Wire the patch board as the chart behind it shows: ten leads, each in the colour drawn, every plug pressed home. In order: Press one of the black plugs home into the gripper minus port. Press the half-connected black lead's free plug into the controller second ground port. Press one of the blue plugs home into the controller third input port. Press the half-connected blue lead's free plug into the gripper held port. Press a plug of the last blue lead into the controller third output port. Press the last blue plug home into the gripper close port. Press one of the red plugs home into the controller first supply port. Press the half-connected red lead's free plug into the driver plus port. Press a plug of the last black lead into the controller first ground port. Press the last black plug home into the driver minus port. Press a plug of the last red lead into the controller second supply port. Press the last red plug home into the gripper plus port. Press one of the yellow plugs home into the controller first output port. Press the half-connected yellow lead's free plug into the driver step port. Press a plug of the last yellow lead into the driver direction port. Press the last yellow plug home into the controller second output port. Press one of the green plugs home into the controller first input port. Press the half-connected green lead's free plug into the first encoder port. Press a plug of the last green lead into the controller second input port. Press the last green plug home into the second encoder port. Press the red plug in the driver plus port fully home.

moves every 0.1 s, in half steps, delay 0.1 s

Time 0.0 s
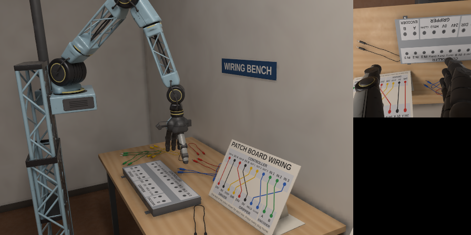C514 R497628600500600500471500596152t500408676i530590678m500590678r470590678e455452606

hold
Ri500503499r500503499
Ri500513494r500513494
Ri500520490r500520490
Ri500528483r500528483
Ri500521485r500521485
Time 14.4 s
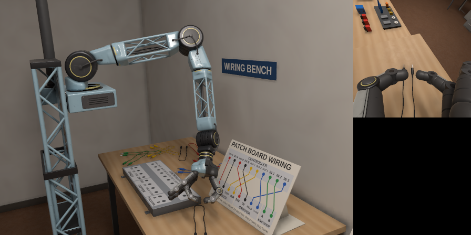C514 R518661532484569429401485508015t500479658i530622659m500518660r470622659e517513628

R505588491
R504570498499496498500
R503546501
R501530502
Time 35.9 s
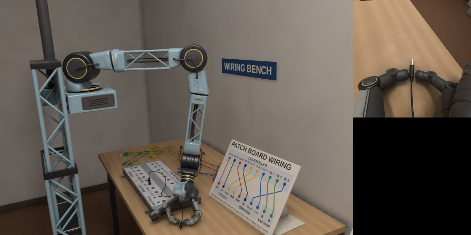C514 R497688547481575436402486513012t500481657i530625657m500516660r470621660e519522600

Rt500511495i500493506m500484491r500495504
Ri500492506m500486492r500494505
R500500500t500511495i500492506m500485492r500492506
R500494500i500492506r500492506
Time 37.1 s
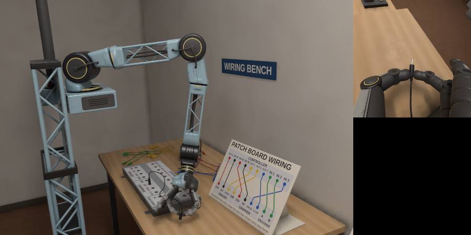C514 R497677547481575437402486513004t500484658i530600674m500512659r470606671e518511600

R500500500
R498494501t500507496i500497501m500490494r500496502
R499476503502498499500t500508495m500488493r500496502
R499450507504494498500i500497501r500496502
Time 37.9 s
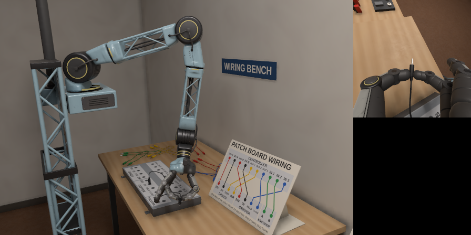C514 R496658551489579439401486500004t500484658i530594676m500512660r470595676e515493602

R492452578515438520500t500514492m500480488
R495474583509432526500t500515490m500478485
R497486589502430530500t500517489m500475483
R500488591498430531500t500518488m500473481
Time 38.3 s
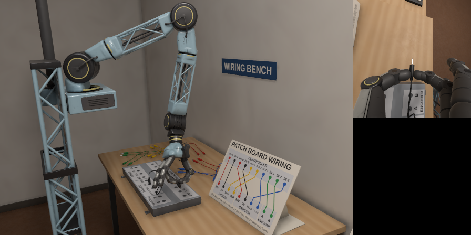C514 R495649567503583445415473454004t500485658i530594676m500512660r470595676e510479612

R499490594498432529500e482494610
R497492593495432528500e478496610
R493494595494432527500
R490496598493432525500
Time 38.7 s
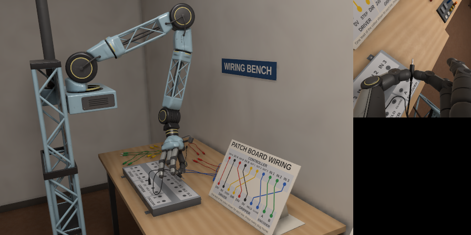C514 R496647587513584447456457421004t500485659i530594676m500512660r470595676e507477636

R488496599495434524500
R487498595500436524500
R489498590505440526500
R488500584508446529500
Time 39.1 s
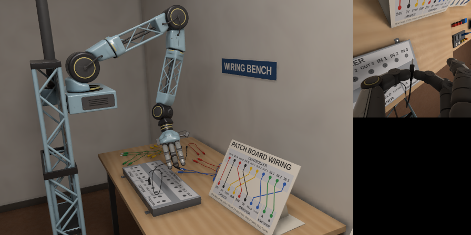C514 R494647608522586453506451413004t500485659i530594676m500512660r470595676e499476658

R485500576511454535500
R483500566510460537500
R483500551506470534500e461480545
R486500539502478530500e457492558
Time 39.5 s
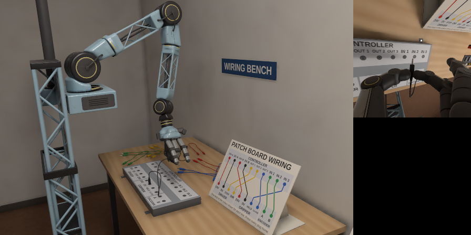C514 R490647624514593465545463419004t500485659i530594676m500512660r470595676e491471668

R486502534501480528500e448506577
R489502531500482524500e435518596
R491502526498484520500t500516489i500499501m500476484r500499500e429528603
R493502525496486517500t500513491i500497502m500481488r500497501e430532596
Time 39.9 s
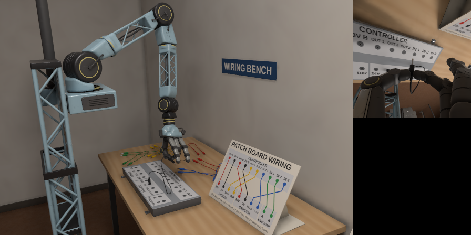C514 R487648631501594467562473426004t500485659i530594676m500512660r470595676e481471683

R491500519495484518500t500509494m500486492r500497501e433536586
R490500522495486518500i500499500m500487493r500499501e438536573
R489502524494484520500i500501499r500501500
R486504528489478524500m500487492
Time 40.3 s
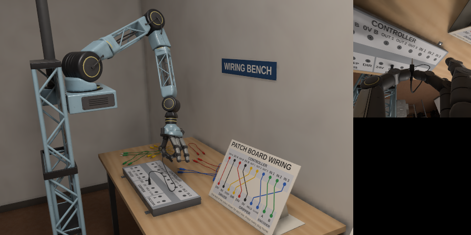C514 R485648635493593464573480434004t500485659i530592678m500512660r470592677e468478700

R484506533487476525500i500502499r500501499
R481506537484472524500t500511493m500484490r500502499
R480508539481468526500t500509494m500486491r500501500
R474510542476464526500t500510494m500485491
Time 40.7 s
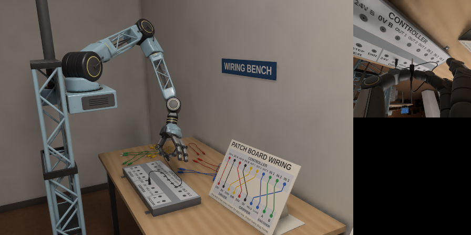C514 R481649642484587453587489451004t500485659i530594677m500512660r470594676e452489715

R472512547473462523500
R473512549471458519500t500512492m500482489
R476518550470456517500t500514491m500479487
R476532554472454510500t500515489m500477484r500500499
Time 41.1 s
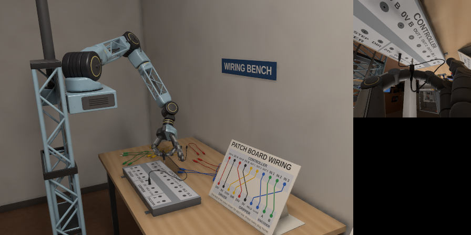C514 R476651652488573433598498479004t500485659i530594677m500512660r470594677e429505729

R478546555474456505500t500518488m500474481
R482556543484466503500
R491560524492480501500m500473481r500501500
R499548507497492499500t500517489m500475483e441584499
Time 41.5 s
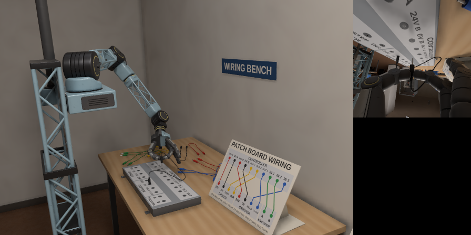C514 R472662662506561421600501508004t500485659i530594676m500512660r470594676e402527736

R500532500t500515490m500477485r500499501e454562498
R498514501t500512492i500498501m500481489r500497501e482522499
Rt500510493m500485491e500500500
Rt500510494i500499500m500486492r500499500
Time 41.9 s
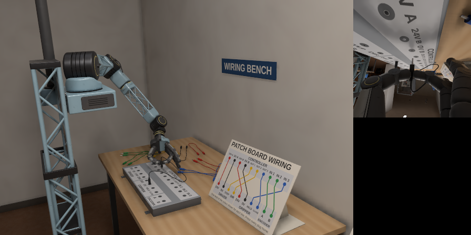C514 R472666663507561421600500509004t500485659i530593677m500512660r470593677e396536735

Ri500501500r500501500
Rr500502499
hold
hold
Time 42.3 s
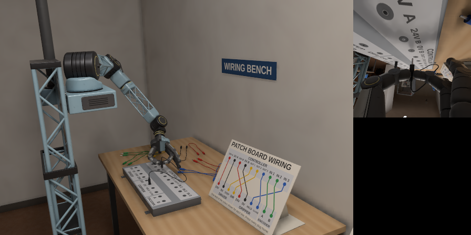C514 R472666662507561421600500509004t500485659i530594677m500512660r470593677e396536735

hold
hold
R498502501501500502500
R495506504
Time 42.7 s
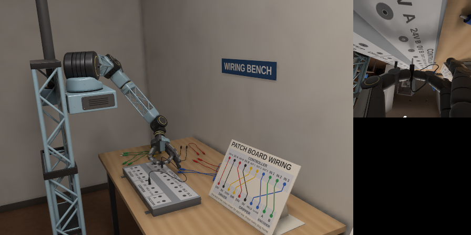C514 R472666662507561421600500509004t500485659i530594677m500512660r470594676e396536735

R496508506
R496508506501500502500
R497508503
R499508503
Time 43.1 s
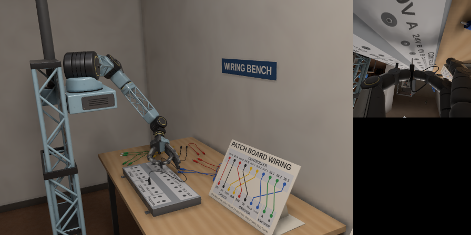C514 R471668664506562422600502509004t500485659i530594677m500512660r470594676e396536735

R498510501
R498510501
R500510500
R502510499
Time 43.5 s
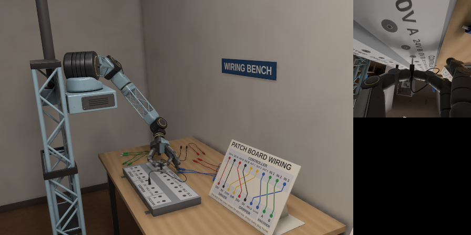C514 R471670664506562421600502509004t500485659i530594677m500512660r470594676e397537735

R500512500
R500510500
R500498500t500512492i500501499m500482489r500501500
hold
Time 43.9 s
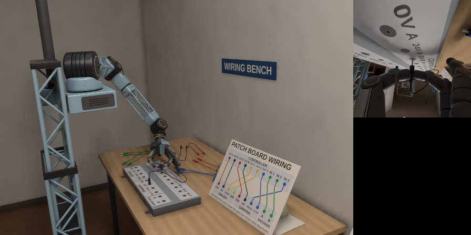C514 R471671664506562421600502509004t500485659i530594677m500512660r470594676e397539735

hold
hold
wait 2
R500498500t500509494i500498501m500487493r500498501
R500494500501500502500i500499501
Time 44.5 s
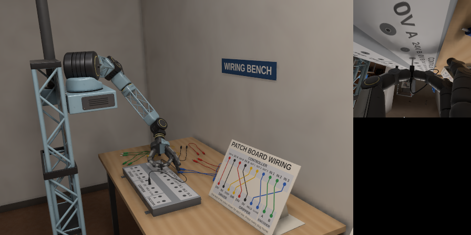C514 R471671664506562422600502509004t500485659i530595676m500512660r470595676e397538735

R500492500m500488493r500499500
R498498501499500503500
R498506501t500508495
R498510501i500500499m500488494r500501500
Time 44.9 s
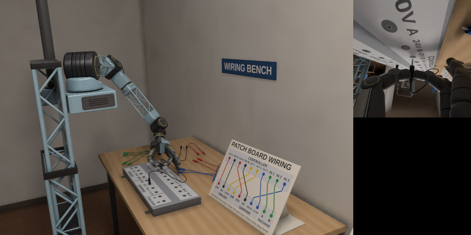C514 R471670664505562422600503509004t500485659i530594677m500512660r470593677e398537735

R500510500m500489494
R499510498
R499510498i500501500
R500506500
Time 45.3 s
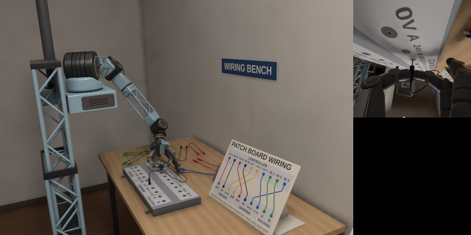C514 R471672664505562421600503509004t500485659i530594676m500512660r470594677e398539735

hold
hold
Rm500488493
R500504500t500510494i500501500m500485492r500501499
R502506499m500485491
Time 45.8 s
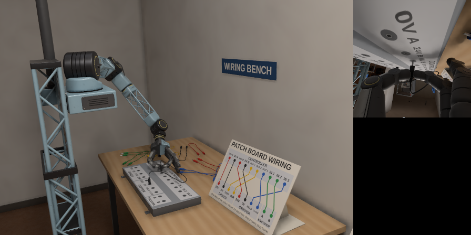C514 R471673664505562421600503509004t500485659i530594676m500512660r470594677e398540735

R502508499t500512492m500482489
R500510500t500510494m500484491
Rt500504498m500494497
R499502498t500499500m500500501r500499500
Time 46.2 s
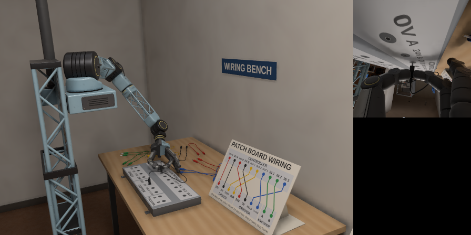C514 R471674664505562421600503509004t500485659i530596676m500512660r470595676e398541735

R501500497m500501500
Rt500499500m500502500
R502498495t500498500
R503498492t500496500m500503500
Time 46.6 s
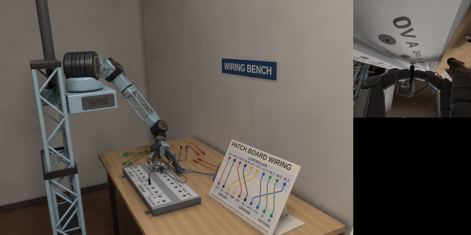C514 R471674664505562421600503509005t500484659i530596676m500513660r470594676e399541735

R502498490t500494500i500508496m500505500r500509496
R502498490t500503499i500529481m500498500r500531481
R502500495t500507499m500495500
Rt500507499
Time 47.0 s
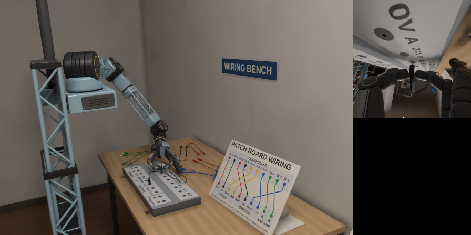C514 R471674663505562421600503509012t500480659i530606671m500516660r470606671e399541735

R502502499t500503498m500496497r500505496
R502504499t500509494i500499501m500485490r500498501
R501506497t500515489i500494505m500475482r500494505
R500508500t500518488i500491508m500473481r500493506
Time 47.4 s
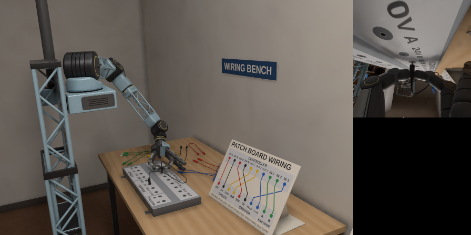C514 R472674662505562421600503509006t500484658i530624658m500514660r470623658e399541735

R500512500i500491507m500473482r500492506
R500516500t500517490i500492506r500492506
R500520500i500494504r500492506
R502522499i500498502r500492505
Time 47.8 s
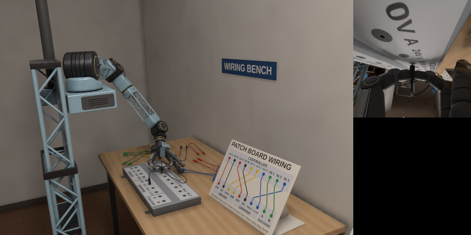C514 R471675662505562421600503509005t500485657i530611668m500513659r470614666e400542735

R503524501r500492505
R502522499
R502522499t500517490i500499500r500493504
R503522501i500497502
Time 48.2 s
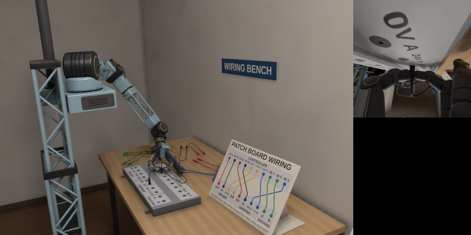C514 R471676662505562421600503509005t500485657i530608670m500513659r470605671e400543734

R503522501i500495503
hold
Ri500498501r500498501
Ri500498501
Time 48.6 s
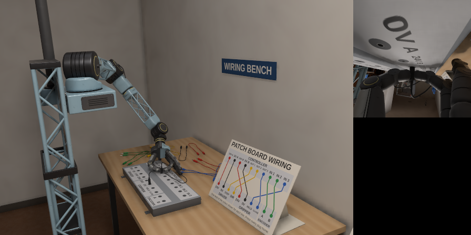C514 R471677662505562422600503509005t500485656i530602673m500513659r470599675e400543734

Rt500514493m500478487
R502512499t500505498i500499500m500491496r500501500
R502508499t500499500i500501500m500499500
R502504499m500501500
R500498500500500500500t500499500
R500482509i500499500m500501500
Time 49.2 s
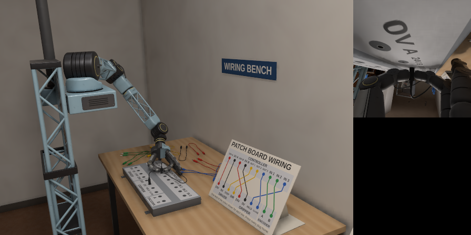C514 R471677663505562422600503509008t500483657i530604673m500514659r470600675e400543734

R498466520t500498500m500502500
R499450527510500502500e485442506
R497440523520500502500i500507495m500502500r500507496e501408506
R496434521528502503500i500514491m500502500r500515490
